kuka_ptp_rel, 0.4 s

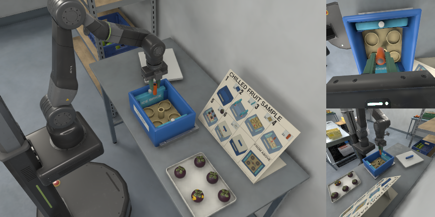R joints 4 26 94 1 61 -87, 485 -95 197, 0 1 -100, 99 -13 0, 21. Torso joints 450. Base. Camera -70 -905 1130, 40 54 -74, 80 -60 0

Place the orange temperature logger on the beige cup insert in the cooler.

PTP_REL {A1 5.00, A2 5.08, A3 0.63, A4 -0.01, A5 -5.71, A6 -5.00}
GRIP(0.0)
